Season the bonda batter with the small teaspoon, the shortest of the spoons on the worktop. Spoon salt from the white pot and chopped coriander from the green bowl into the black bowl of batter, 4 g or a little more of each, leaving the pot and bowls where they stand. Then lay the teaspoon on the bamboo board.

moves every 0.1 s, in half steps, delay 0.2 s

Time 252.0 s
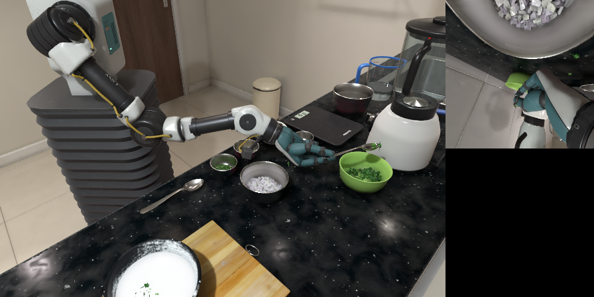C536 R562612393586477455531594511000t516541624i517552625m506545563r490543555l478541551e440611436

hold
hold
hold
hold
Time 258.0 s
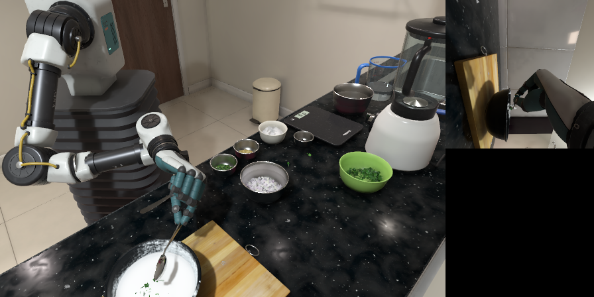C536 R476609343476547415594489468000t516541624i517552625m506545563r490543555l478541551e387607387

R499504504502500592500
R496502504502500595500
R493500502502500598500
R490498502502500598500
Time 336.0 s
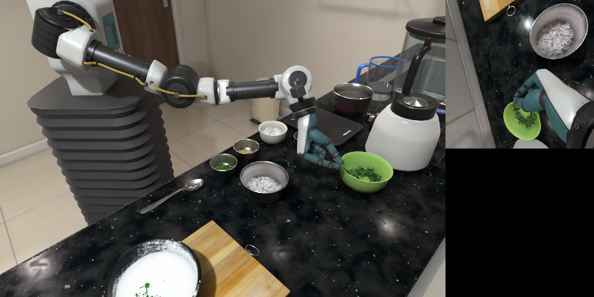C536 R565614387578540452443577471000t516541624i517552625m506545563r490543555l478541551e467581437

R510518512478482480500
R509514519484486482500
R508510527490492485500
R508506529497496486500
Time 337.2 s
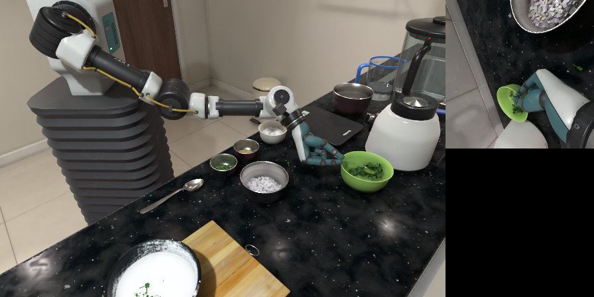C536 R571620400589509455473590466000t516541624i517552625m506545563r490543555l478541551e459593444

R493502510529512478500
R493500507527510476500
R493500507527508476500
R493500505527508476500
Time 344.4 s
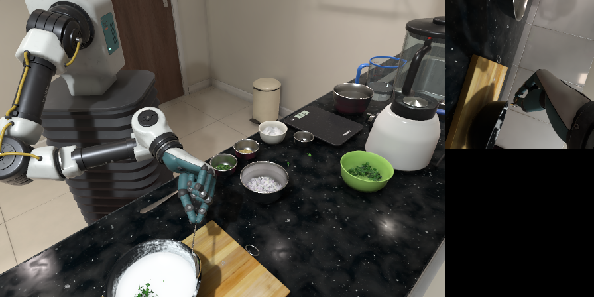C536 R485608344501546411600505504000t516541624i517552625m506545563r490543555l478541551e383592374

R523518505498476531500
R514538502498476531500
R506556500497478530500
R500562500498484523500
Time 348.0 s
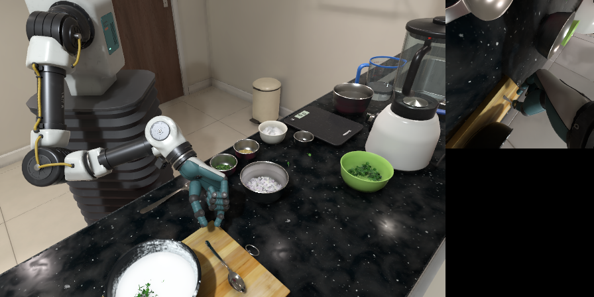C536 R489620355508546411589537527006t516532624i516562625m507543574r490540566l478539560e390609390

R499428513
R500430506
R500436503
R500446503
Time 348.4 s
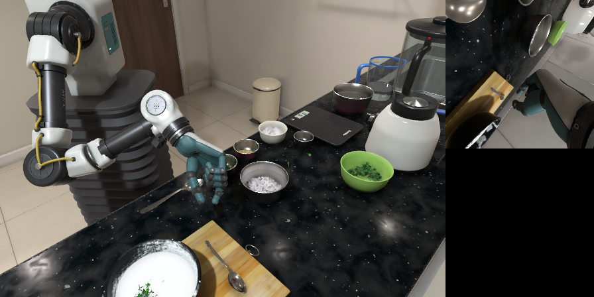C536 R489606358508546411589537527006t516532624i516562625m507543574r490540566l478539560e394605384

R500464503
hold
hold
hold
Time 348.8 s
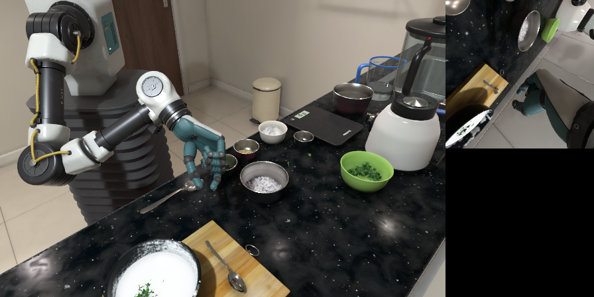C536 R488599358508546411589537527006t516532624i516562625m507543574r490540566l478539560e396601380

hold
R502498504
R504498504
hold
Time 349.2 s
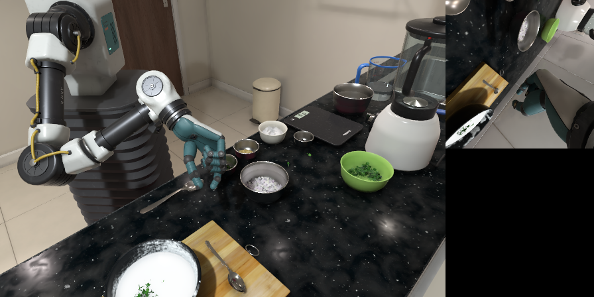C536 R489599358508546411589537527006t516532624i516562625m507543574r490540566l478539560e396601381

hold
hold
hold
hold
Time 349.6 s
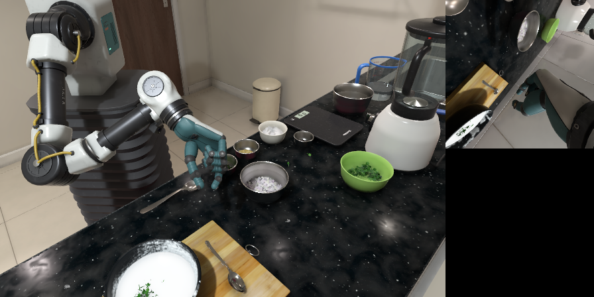C536 R489599358508546411589537527006t516532624i516562625m507543574r490540566l478539560e397602382

hold
hold
hold
hold
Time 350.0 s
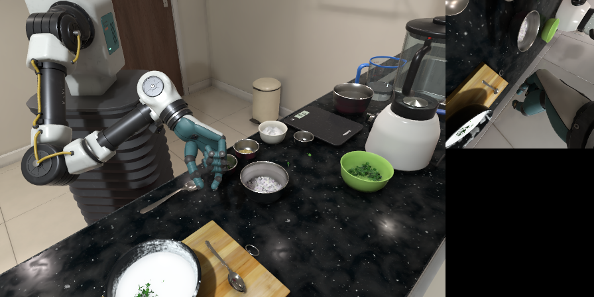C536 R489599358508546411589537527006t516532624i516562625m507543574r490540566l478539560e397602382

hold
hold
hold
hold
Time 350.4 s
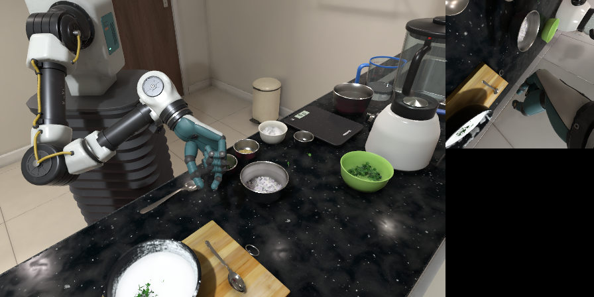C536 R489599358508546411589537527006t516532624i516562625m507543574r490540566l478539560e397602382

hold
hold
hold
hold
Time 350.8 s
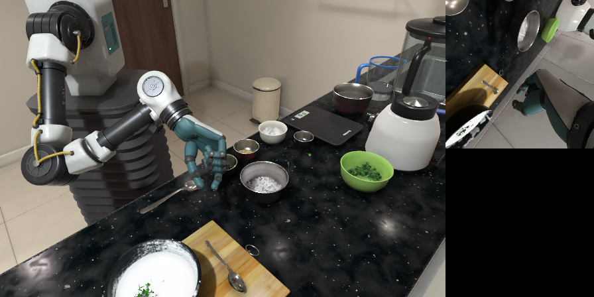C536 R489599358508546411589537527006t516532624i516562625m507543574r490540566l478539560e397602382

done
